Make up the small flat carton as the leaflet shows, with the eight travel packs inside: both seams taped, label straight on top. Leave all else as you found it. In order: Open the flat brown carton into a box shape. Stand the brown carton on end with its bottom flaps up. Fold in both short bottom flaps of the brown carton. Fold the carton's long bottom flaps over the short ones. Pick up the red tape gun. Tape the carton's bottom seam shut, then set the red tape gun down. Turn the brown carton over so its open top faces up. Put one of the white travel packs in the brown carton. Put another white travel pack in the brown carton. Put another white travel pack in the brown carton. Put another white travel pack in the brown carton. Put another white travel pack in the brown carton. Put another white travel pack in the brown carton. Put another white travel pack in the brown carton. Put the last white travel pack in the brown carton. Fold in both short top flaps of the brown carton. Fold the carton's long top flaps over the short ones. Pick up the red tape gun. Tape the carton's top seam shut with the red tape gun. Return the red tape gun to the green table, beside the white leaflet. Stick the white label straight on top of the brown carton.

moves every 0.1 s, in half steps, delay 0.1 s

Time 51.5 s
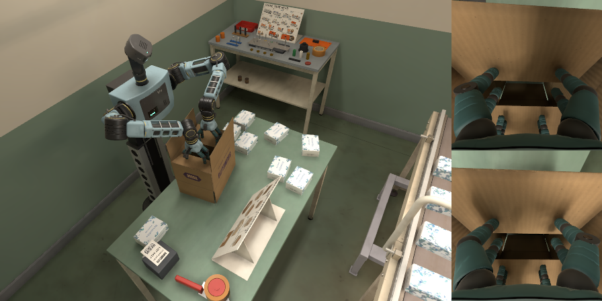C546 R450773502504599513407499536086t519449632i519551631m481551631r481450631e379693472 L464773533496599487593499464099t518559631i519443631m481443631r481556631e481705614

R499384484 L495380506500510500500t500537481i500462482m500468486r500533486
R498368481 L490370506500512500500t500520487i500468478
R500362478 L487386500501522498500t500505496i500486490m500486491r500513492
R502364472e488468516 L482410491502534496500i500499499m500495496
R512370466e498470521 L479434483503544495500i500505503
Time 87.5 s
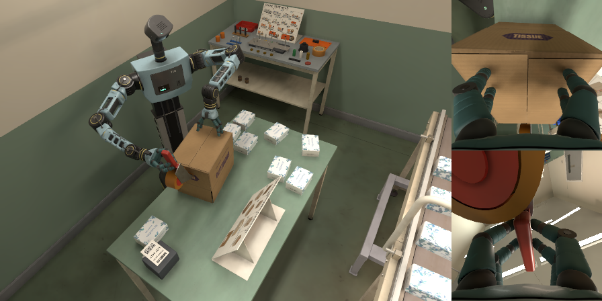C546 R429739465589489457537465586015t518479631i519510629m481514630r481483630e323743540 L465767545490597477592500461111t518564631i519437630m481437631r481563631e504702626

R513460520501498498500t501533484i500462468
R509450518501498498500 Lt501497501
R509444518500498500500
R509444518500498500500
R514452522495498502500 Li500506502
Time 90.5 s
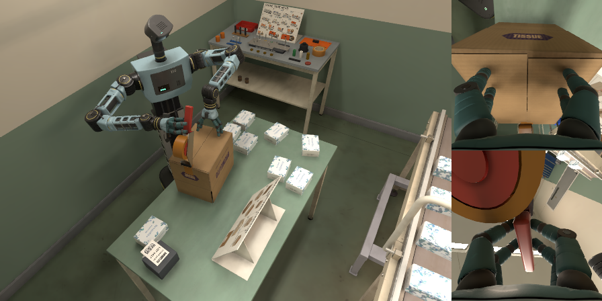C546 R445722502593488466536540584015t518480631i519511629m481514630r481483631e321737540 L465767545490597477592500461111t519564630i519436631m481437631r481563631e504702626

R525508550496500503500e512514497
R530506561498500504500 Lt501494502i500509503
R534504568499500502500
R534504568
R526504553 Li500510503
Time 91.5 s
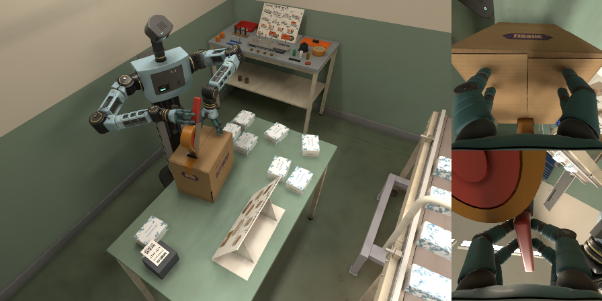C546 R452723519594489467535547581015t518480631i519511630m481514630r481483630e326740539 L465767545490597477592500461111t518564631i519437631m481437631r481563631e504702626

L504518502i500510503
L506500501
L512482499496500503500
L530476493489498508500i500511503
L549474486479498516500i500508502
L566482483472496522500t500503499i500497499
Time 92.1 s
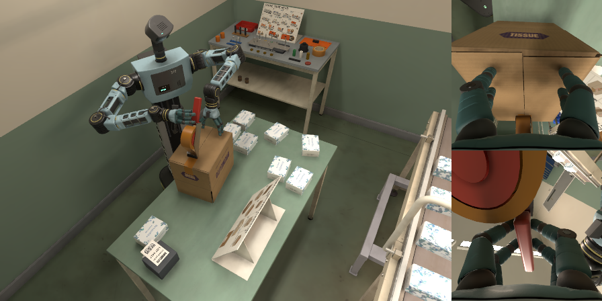C546 R453723519594489467534547582015t518480631i519511629m481514630r481483631e325739539 L468765543487595473592502462095t519557633i519446634m481437631r481563631e506703629

L577494480465496525500t499505498i500492497
L584502479464496529500t499505498
L587504476461496530500i500494498
Ri499462470m499459468r499545464 L589504477461496530500
Ri499462471m499459468r499545464 L587504476461494530500
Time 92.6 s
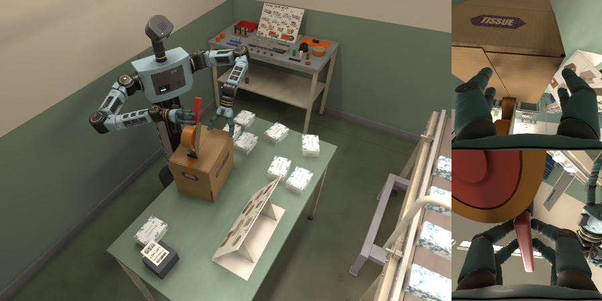C546 R453723519594489467534547582015t518480631i519511629m481514630r481483631e325739539 L482764539472584453592510462108t518563631i519438631m481437631r481563631e513711638

L587506478461494530500
L582510478462494528500
L565520485467494522500
R500502504 L546530492475494515500
R509504522500500500500 L527538495480496508500
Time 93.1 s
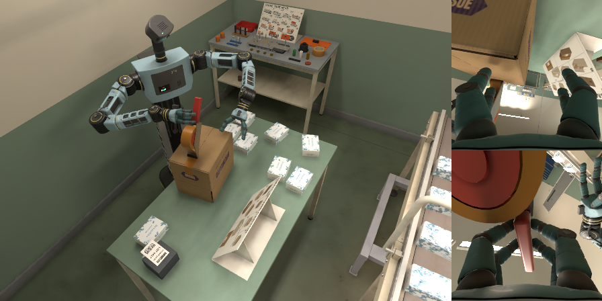C546 R453723519594489467534547582015t518480631i519511630m481514630r481483630e325739539 L498766534459563433591518462109t518563631i519437631m481437631r481563631e517725647

R518506545495500502500 L516540499484496506500
R525508563492500503500 L509530500
R529510572491500505500
R533512578489500504500 Li500506503
R536514582488500505500 Li500509504
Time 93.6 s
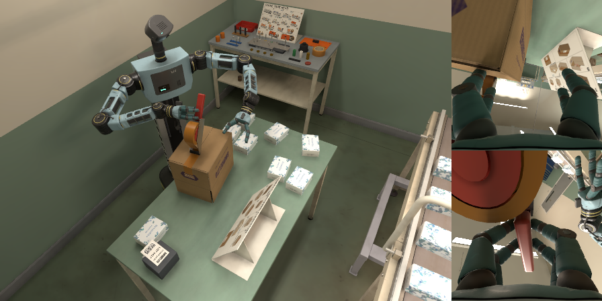C546 R456724529594489467533552579015t518480631i519511630m481514630r481483630e329741538 L500769533458556428591520463112t518563631i519430628m481437631r481563631e517729648

R538518586488500505500 L498516504498502495500i500512504
R538518590488500507500 L498514504i500514505
R539520593488500507500 Li500516505
R539520593486500506500 Li500517506
R541522594486498506500 Li500518506
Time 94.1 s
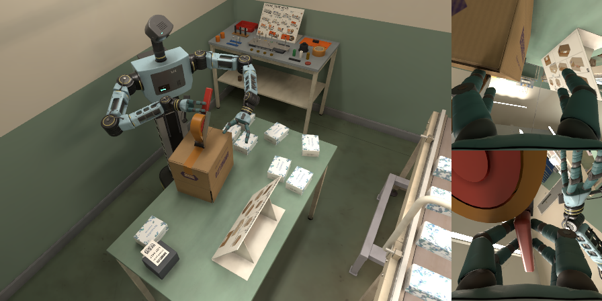C546 R464728546594490468531562572015t518480631i519511630m481514630r481483630e340743536 L500770533458556428591521463112t518563631i519430628m481437631r481563631e517729648

R541526594483498507500 Li500519506
R542528596483498507500e583510507 Li500521506
R541530598482500509500e588510512 Li500522506
R542532601480500508500 Li500523506
R542534601480500510500 Li500523506
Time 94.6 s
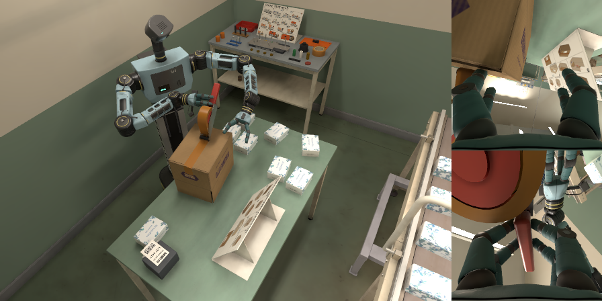C546 R473733566595491469527575561015t518480631i519511630m481514630r481483630e360746538 L500770533457555428590521463112t518563631i519432629m481437631r481563631e517729648

R542534596480500510500i499462471m499459468r499544464 Li500524506
R539532593481498511500i499462471m499459468r499544464 Li500524506
R536532586482498509500i499462471m499459468r499544464 Li500524506
R532532580482498509500i499462471m499459468r499544464 Li500525506
R530532575482500509500i499462471m499459468r499544464 Li500525506
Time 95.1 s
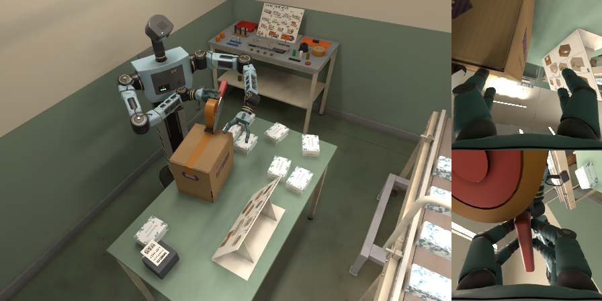C546 R480740584595493471521585548015t518480631i519511630m481514630r481483630e377748544 L500769533457555429590522463112t518563631i519435630m481437631r481563631e517729648

R529530572482500509500i499462471m499459468r499544464 Li500525506
R527520564488500507500i499462471m499459468r499544464 Li500525506
R522504555i499462471m499459468r499544464
R518494545i499461471m499459469r499544464
R514488536i499461471m499459469r499544464 Li500525505
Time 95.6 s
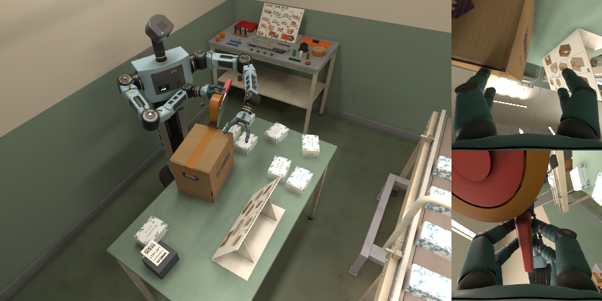C546 R486743597596495471517590540015t519482630i519513630m481514630r481483630e388749551 L500769534457555429590522462111t518563631i519436631m481437631r481563631e517729648

R510490525i499458468m499459468r499545463
R505496513t500527486i499455466m499458467r499544464
R497502496 Li500526505
R491506482
R485504471496500500500
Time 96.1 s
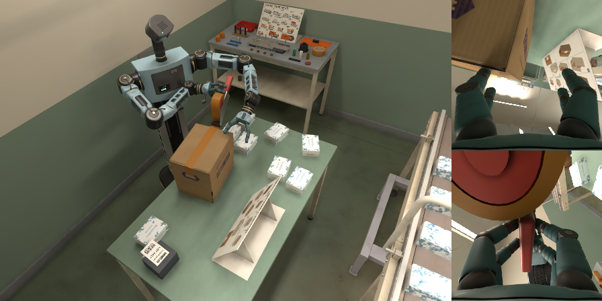C546 R487743599596495471517589541015t519484630i519515631m481515630r481484630e389750553 L500769534457555429590522462110t518563631i519436631m481437631r481563631e517729648

R484498463
R484492463495500502500 Li500526505
R485490466495500502500
R490498475i499455465m499458467r499544464e484486483
R494510481t499525487i499453464m499457467r499544464e488492488 Li500526505
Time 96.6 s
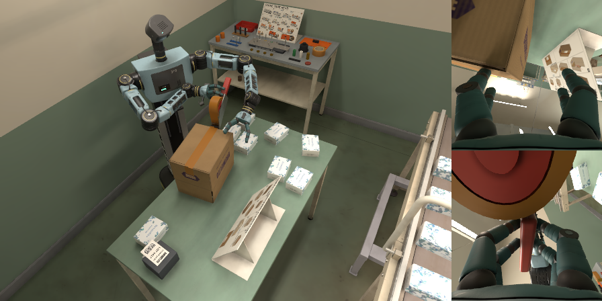C546 R484742594596495472517590541015t520486629i519517632m481515630r481484630e385749549 L500769534457555429590522462110t518563631i519437631m481437631r481563631e517729648

R495524487492502503500e494498495 Li500526504
R496534489e495504497
R497538492t499523488i499452463m499457466r499544465
R497538492
R496528489 Li500524504
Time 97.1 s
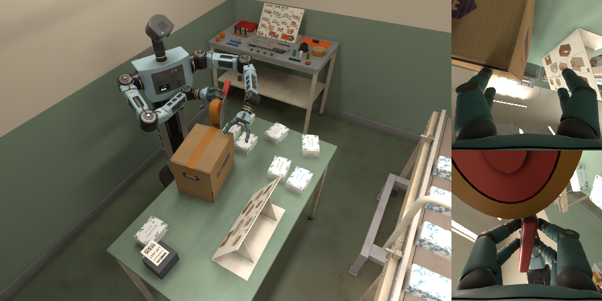C546 R484747593596494472517590540015t519487629i519518632m481515630r481484630e383750548 L500769534457555428590522463108t518563631i519438632m481437631r481563631e517729648

R495514482497502501500
R490494471508502497500 Li500523504
R484476459520500492500
R482462451528502489500t499522488i499451461m499457465
R479456447530502488500 Li500522504
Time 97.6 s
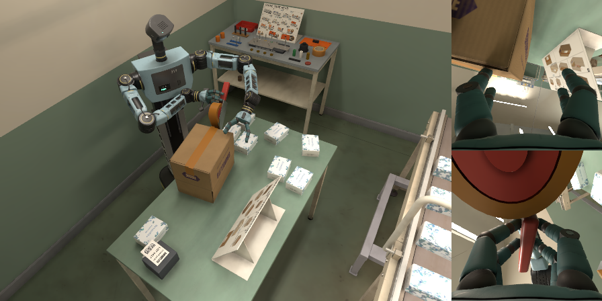C546 R482747590596493472520585548015t519488629i519519632m481515630r481484630e380752548 L500769534457555428590522462108t518563631i519439632m481437631r481563631e517729648

R479454447531502486500
R477454447531502486500
R480456450531502486500 Li500521504
R482460455528502489500
R487470467518502491500
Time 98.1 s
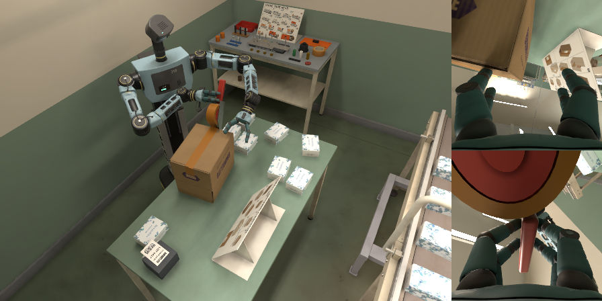C546 R478738580595491469529566569015t519487629i519518632m481515630r481484630e372754544 L501769534456555429590522462108t518563631i519438631m481437631r481563631e517730648

R490482480509502495500 Li500521504
R493490488
hold
R500498500 Li500521504
R505502509492500503500 Li500520504
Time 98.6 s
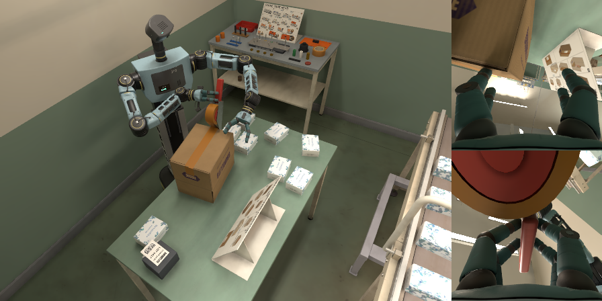C546 R477736578594490468531561573015t519487629i519518632m481515630r481484630e370754544 L501769534456555429590522462109t518563631i519438631m481437631r481563631e517730648

R512510530486500506500
R521520553478500509500
R528528570475500510500i500452461m500457466r500543467e562494528
R531530578472500511500i500452459
R532532580472500511500
